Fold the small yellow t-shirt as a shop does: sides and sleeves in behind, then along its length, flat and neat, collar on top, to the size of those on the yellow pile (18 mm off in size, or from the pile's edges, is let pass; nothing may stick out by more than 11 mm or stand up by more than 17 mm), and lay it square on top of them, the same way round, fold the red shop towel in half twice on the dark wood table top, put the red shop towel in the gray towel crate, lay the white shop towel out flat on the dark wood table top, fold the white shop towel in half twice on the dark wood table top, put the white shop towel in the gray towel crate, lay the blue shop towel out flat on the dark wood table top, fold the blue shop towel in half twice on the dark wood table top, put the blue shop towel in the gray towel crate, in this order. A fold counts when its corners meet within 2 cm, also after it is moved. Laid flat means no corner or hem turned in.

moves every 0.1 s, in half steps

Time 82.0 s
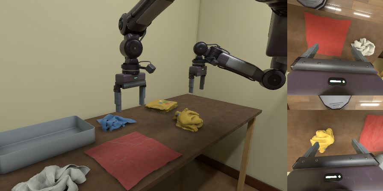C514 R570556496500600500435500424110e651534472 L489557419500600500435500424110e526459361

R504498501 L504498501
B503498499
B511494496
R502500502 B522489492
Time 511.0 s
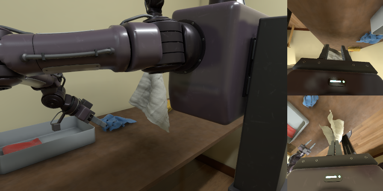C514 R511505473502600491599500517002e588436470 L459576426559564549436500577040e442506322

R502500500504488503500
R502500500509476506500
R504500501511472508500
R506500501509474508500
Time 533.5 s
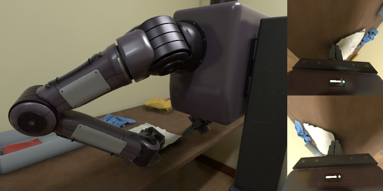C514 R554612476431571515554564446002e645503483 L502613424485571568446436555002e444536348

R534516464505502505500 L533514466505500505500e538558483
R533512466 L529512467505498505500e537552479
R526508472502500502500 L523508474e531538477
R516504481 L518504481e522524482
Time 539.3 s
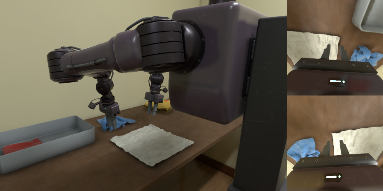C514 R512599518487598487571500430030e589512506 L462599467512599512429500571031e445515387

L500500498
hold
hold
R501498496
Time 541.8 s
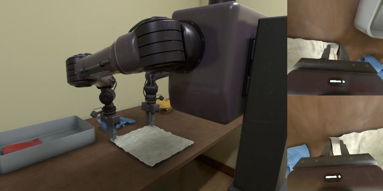C514 R509613515498600492570496428030e578518503 L461613468508600502430504572031e453520397

R500506498 L501506496
R500516498 L502516498
R503520496 L502522498
R503518496 L502518498
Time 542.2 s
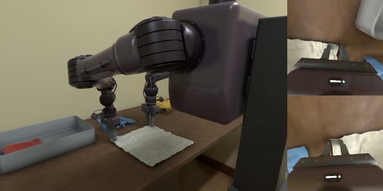C514 R509617515498600492570495428030e577519503 L461616469508600502430504571031e454521398

R501510496 L501510496
R500502498 L501502496
hold
hold
hold
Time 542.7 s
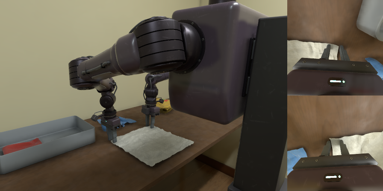C514 R509618515498600492570496428030e577520503 L461618469508600502430504572031e454522398

R501500496 L500502498
R501502496 L501504496
R501504496 L501504496
R501506496500500500503 L501504496
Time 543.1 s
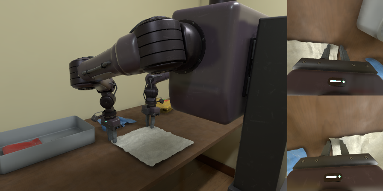C514 R509618515498600492569496428030e577520502 L461618469507600502430504572031e455522398

R501504496500498500503
R501504496500498500503
R501504496498500500503
hold
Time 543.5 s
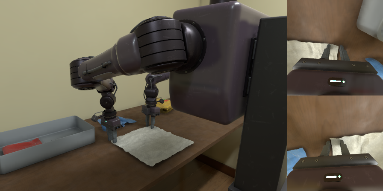C514 R510618515498600492570496428032e577520502 L461618469507600502430504572031e455522398

hold
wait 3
R498506498500500500493 L501506496500500498495
hold
hold
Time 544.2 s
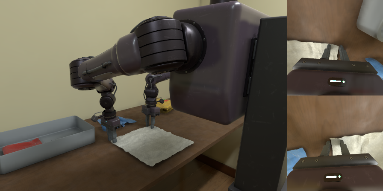C514 R510618515498600492570496428032e576520502 L461618469508600502430504572026e455522398

hold
L501506496498500500497
L501506496500500500490
R501506496500500500492 L501506496500500500495
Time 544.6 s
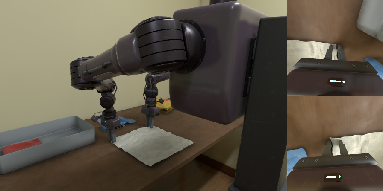C514 R509618515498600492570496428020e576520502 L461618469508600502430504571016e455522399

hold
hold
R500506498500498500494 L501506496500500500496
hold
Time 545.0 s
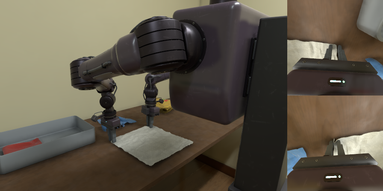C514 R509618515498600492570495429013e576520502 L461618469508600502430504571018e455522399

L501506496
L501506496500500500493
L501506496500500500504
hold
R502506498500500500495 L500506498500500500496
